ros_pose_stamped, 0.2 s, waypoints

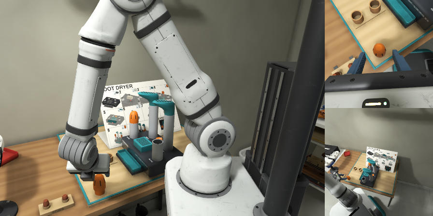R 395 -61 113, 0 -62 -78, -100 0 0, 62. Base. Camera 228 565 574, -6 -94 -35, -100 5 3
pose: {position: {x: 0.3947, y: -0.0609, z: 0.1134}, orientation: {x: 0.669, y: -0.667, z: 0.232, w: 0.233}}
gripper: {position: 0.0624}
base: {forward: 0.0000, left: 0.0000, turn_left: 0.000}

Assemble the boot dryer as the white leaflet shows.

pose: {position: {x: 0.3945, y: -0.0625, z: 0.1103}, orientation: {x: 0.669, y: -0.667, z: 0.231, w: 0.233}}
